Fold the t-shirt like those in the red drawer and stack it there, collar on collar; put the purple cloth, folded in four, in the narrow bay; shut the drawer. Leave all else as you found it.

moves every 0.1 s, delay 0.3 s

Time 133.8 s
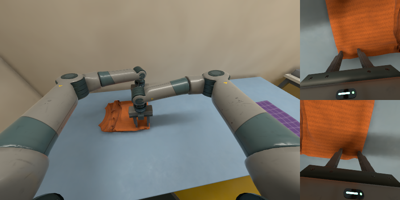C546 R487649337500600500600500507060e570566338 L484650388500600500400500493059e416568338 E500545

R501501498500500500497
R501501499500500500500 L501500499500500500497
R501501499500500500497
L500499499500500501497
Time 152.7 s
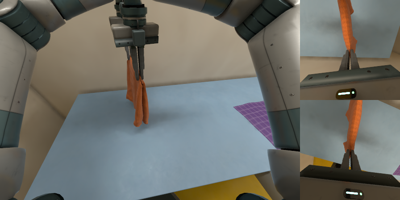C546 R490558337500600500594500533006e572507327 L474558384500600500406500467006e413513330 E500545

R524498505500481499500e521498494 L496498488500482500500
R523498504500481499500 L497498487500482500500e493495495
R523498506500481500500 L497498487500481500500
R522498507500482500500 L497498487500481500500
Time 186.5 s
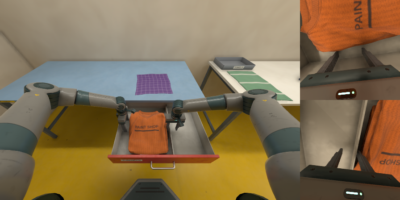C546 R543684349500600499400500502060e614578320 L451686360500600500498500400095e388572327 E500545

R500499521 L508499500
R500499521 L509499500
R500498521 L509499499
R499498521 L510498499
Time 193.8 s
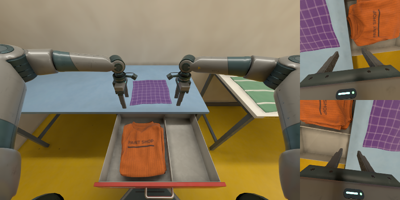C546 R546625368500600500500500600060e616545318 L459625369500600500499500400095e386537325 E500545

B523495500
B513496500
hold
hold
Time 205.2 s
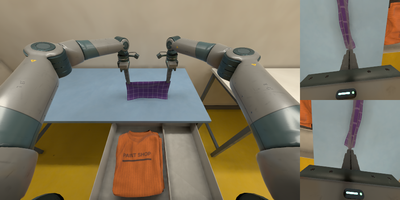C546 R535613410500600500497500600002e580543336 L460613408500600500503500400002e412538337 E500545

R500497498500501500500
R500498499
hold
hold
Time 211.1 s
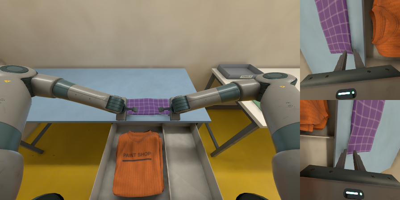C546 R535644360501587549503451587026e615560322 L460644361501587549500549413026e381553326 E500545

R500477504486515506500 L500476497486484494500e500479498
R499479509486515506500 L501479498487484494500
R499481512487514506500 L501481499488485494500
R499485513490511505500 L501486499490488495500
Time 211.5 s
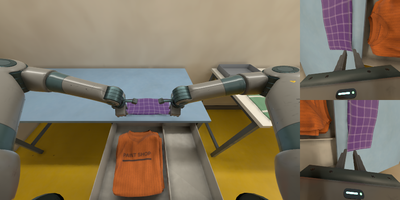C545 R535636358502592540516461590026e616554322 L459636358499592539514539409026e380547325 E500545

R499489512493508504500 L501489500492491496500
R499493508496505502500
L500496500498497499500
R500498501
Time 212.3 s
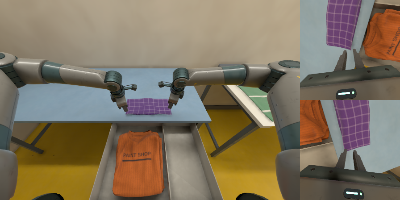C546 R535629363500597524535477591026e615549323 L460629358500597524534523409026e380541324 E500545

hold
R500499506499504501518 L503499500499497499518
R499500513498509502500 L505500501498493498500
R496501523497515503500 L509500503497487497500
R493502529496520503500e479502512 L512502504496483497500
R490502533495523503500 L515503505496480497500
R488502534495524504500 L517504505496479497500
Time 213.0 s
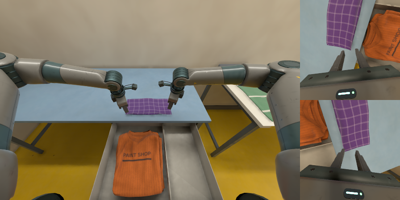C545 R535629365500597524538478590044e614550323 L460629358500597524536522409044e380542324 E500545

R486503532495524504500 L519504504496478496500
R484504530495524504500 L521504504495478496500
R482505527495524504500 L522505504495478496500
R480506525496525504500 L522506504495479496500
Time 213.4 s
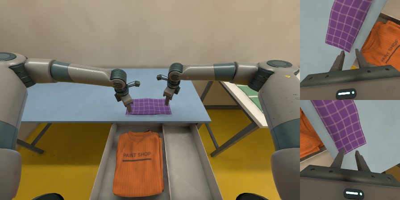C546 R532631374502598518557484580044e608551327 L464631360499598519554517417044e385543327 E500545

R479507523496525504500 L523506504496479496500e524508512
R478507521496524503500 L524506505496478497500e525507512
R476508519496523502500 L525508504496477497500e526509512
R474509517497522502500 L527509505496476498500e530511513
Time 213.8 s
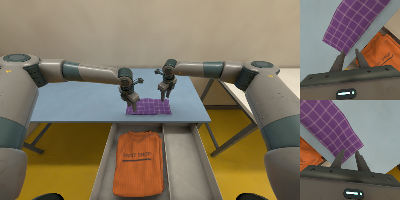C546 R527633383501599512577492563044e598554331 L471633361499599513572510431044e392546331 E500545

R470510516497522501500 L528511504496475498500e532512513
R466511515498522501500 L530512504496475498500
R463512514497522501500 L531513504496475498500
R460514512497521501500 L532514504496475498500
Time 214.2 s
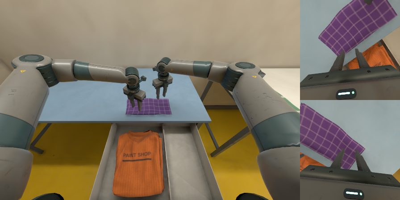C546 R520635390501600507591497542044e588556335 L478635363499600509587505450044e399548334 E500545

R460514509498520501500 L531514504497476499500
R462513507498518501500 L530514503497478499500
R469511504499515501500 L525511502498482499500
R476508502499511500500 L520508501498487499500
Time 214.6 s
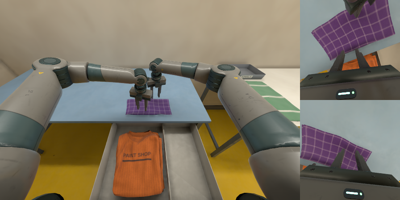C546 R510639395501600503598499520044e573560338 L488639364499600503597502475044e409552337 E500545

R485505501500507500500 L512505500499492499500
L507502499
hold
hold
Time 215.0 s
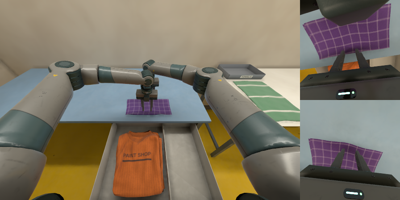C546 R499644397500600500600500502044e560563339 L496643365499600500600501496044e417556339 E500545

hold
R500502499 L500502499
R500505499 L500506500
R500510499500499500500 L500511499500499500500
R500513499 L501514499
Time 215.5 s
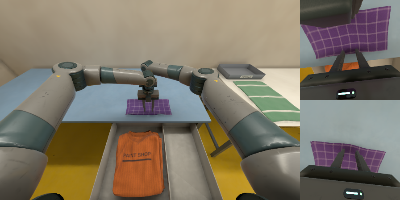C546 R497644398500600500600500499044e558564339 L497644365500600500600500500044e419557340 E500545

R500515498500498500500 L501515499500498500500e506509501
R500514499 L501514499
R500511499 L501511499
R500508499500499500500 L501508499501499500500
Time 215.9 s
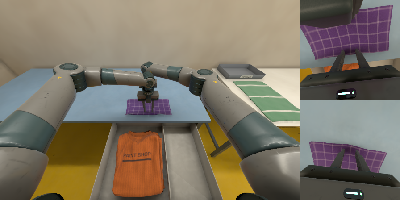C546 R497647398500600500600500500044e557566338 L497647365500600500600500500044e419559340 E500545

hold
L500502499
hold
hold
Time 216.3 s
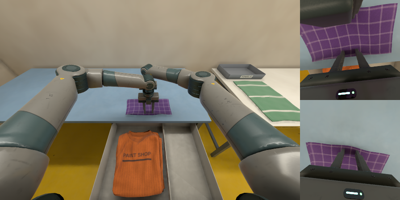C546 R497651398500600500600500501044e556568338 L498651365500600500600500502044e420560340 E500545

R500501498500500500497 L500501499500500500497
L500501499500500500508
R501501498500500500497 L500501499500500500497
hold
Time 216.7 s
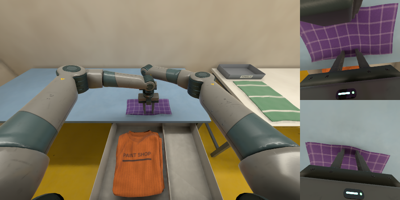C546 R497651398500600500600500502044e556568338 L498651366500600500600500502044e420560340 E500545

R501501499500500500497 L500501499500500500497
hold
R501501499500500500497 L500501499500500500497
hold
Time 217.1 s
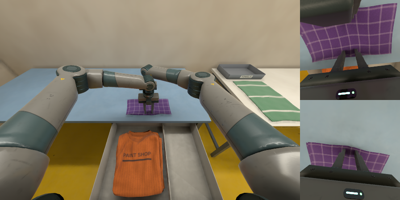C546 R497651398500600500600500502035e556568338 L498651366500600500600500502036e420560340 E500545

R501501499500500500497 L500501499500500500497
hold
R501501499500500500497 L500501499500500500497
hold
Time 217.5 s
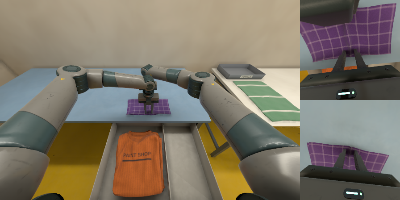C546 R497651398500600500600500502030e556568338 L498651366500600500600500502031e420560340 E500545

R501501498500500500497 L500501499500500500497
hold
R501501498500500500497 L500501499500500500497
hold
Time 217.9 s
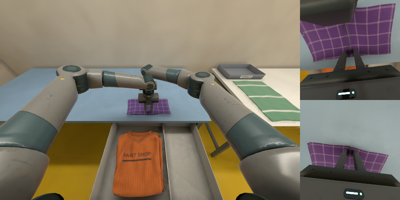C546 R497651398500600500600500502024e556568338 L498651366500600500600500502025e420560340 E500545

R500501499500500500497 L500501499500500500497
hold
R500501499500500500497 L500501499500500500497
hold
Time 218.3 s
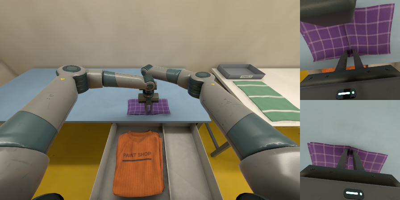C546 R497651398500600500600500502019e556568338 L498651366500600500600500502020e420560340 E500545

R501501499500500500497 L500501499499500500497
hold
R501501498500500500497 L500501499500500500497
hold
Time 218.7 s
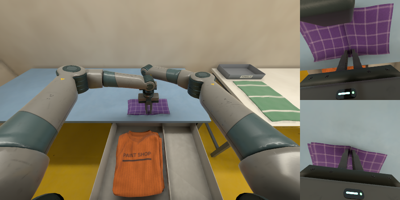C546 R497651398500600500600500502013e556568338 L498651366500600500600500502015e420560340 E500545

R501501498500501500497 L500501499500500500497
hold
R500501499500500500497 L501501499500500500497
hold
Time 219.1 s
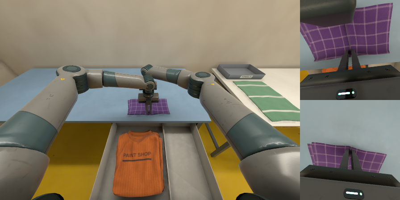C546 R497651398500600500600500502006e556568338 L498651366500600500600500502009e420560340 E500545

hold
L500501499
hold
R501501499500500500508
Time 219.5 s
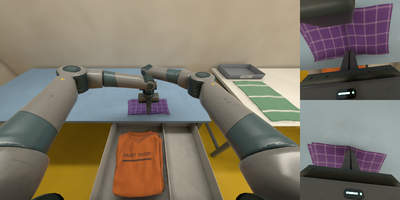C546 R497651398500600500600500502002e556568338 L498651366500600500600500502002e420561340 E500545

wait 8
R500501499500501500490
hold
hold
hold
hold
R501496499 L500496499
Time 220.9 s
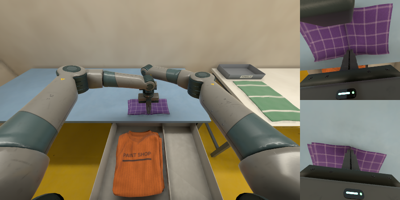C546 R497651398500600500600500502002e556568338 L498651366500600500600500502002e420561340 E500545

R501492499 L500492499
R501485499 L500485499
R500478498 L500478499
R500474498 L500474499
R500472498 L501473498
R500473499 L501473499
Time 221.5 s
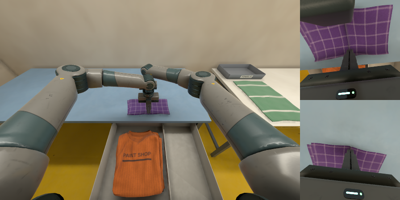C546 R497650398500600500600500501002e556567338 L498650365500600500600500502002e420560339 E500545

R501474499 L500474499
R501475499 L500475499e501484500
R501477498 L500477499
R500481498 L500481499
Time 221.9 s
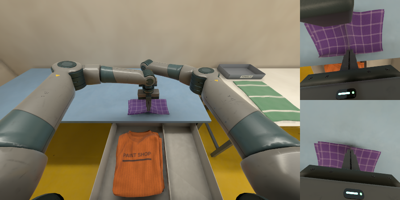C546 R497642398500600500600500502002e558563339 L498642365500600500600500502002e419555340 E500545

R500485498 L500486499
R500490499 L500491499
hold
hold
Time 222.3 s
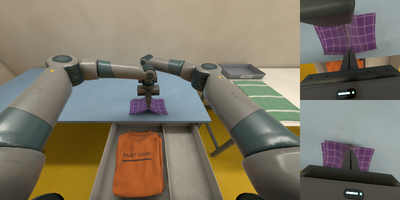C546 R497635398500600500600500501002e559559339 L498634365500600500600500502002e418550339 E500545

hold
hold
hold
hold
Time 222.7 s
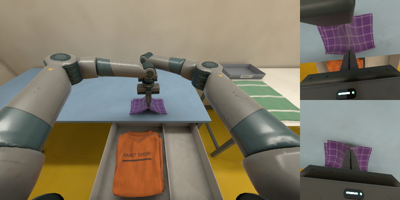C546 R497632398500600500600500502002e558557339 L498632365500600500600500502002e418549339 E500545

R501499498
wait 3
R501492498 L500492499
R500485498 L500484499
R500474499 L500473499
R500466499 L501466498
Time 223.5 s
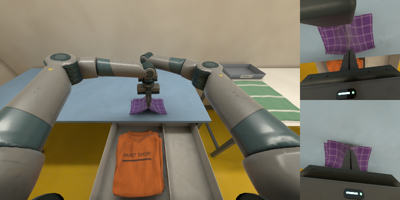C546 R497632398500600500600500501002e559557339 L498632365500600500600500502002e418549339 E500545

R501461499 L500461498
R501459498 L500459499
R501458498 L500459499
R501459498 L501459499e504477498
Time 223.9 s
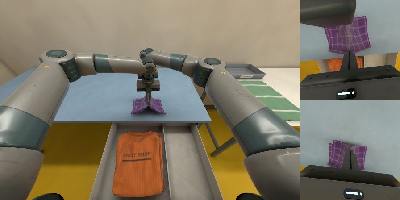C546 R497625398500600500600500501002e559554339 L498625365500600500600500502002e418545339 E500545

R506464499500504500500 L503464499500504500500
R512471499500509500500 L505470499500509501500
R523478499500513500500 L508479499500514501500
R531483499500516500500 L511484500500516501500
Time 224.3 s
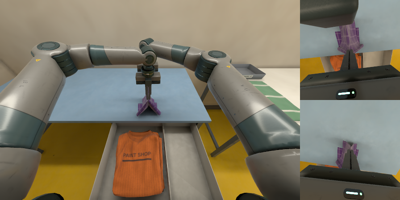C546 R497613398500600500600500501002e559547339 L498613365500600500600500502002e417539338 E500545

R535486499500517500500 L513486501500517500500
R535486498500518500500 L514487502500518500500
R534488498500519500500 L513488502500519500500
R533490497499519500500 L513490502500519500500
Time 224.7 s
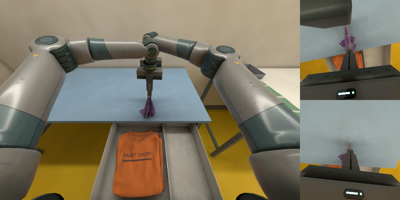C546 R504606398500600500599500488002e564543338 L500606366500600500599500488002e420535338 E500545

R533494496499519500500 L513494503500519500500
R533496496499519500500 L513497503500519500500
R533498495500519500500 L513499504500519500500
R533499495500519499500 L513499505500519500500
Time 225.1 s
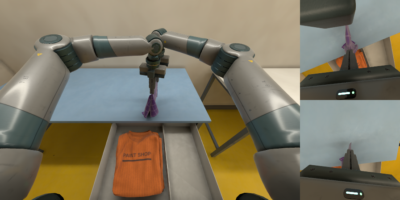C546 R514603397500600500595500469002e573541337 L504603367500600500595500469002e423534338 E500545

R533499495500519499500 L513499505500518500500e517502502
R532499494500519500500 L514499505501519500500
R532499494500519500500e525498493 L514498506501519500500
R531499493500519500500 L514499506501519500500
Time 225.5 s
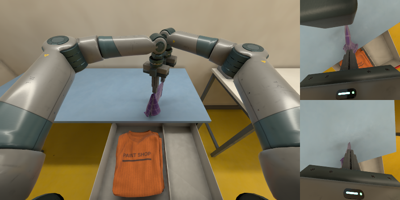C546 R524603396500600500587500450002e582540335 L508603368500600500587500450002e428535339 E500545

R531499493500519500500 L515499507500519500500
R530499492500519500500 L514499507500519500500
R530499492500519500500 L515499508500519499500
R529499492500519500500 L515499508501519499500
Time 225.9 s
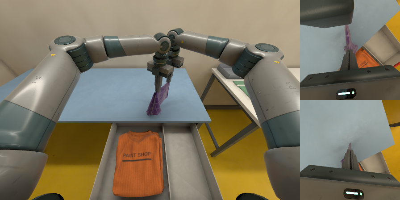C546 R534603394500600500575500434002e591540332 L513603370499600500575500434002e433535339 E500545

R529498492499519500500 L516499508501518499500
R528498491499519500500 L516499508501518500500
R528499491499519499500 L516499509500518500500
R527499490500519499500 L517499509500519500500
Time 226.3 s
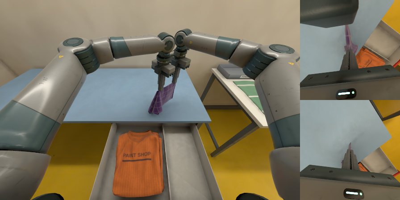C546 R543603392500600500560500420002e600539329 L517603373500600500560500420002e438537340 E500545

R527499490500519499500 L517499509500519500500
R526499490500519500500 L518499509501519500500
R526499490500519500500 L518499510501519500500
R525499490500519500500 L519499510501519500500
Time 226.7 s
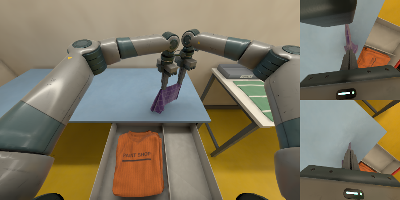C546 R552603390500600500542500409002e607539326 L523603376500600500543500410002e444538340 E500545

R525499490500519500500 L519499510501519500500
R524498490500519500500 L519499510500519500500
R522498490500518500500 L519499509500518500500
R520498490500516500500 L517499509500516500500
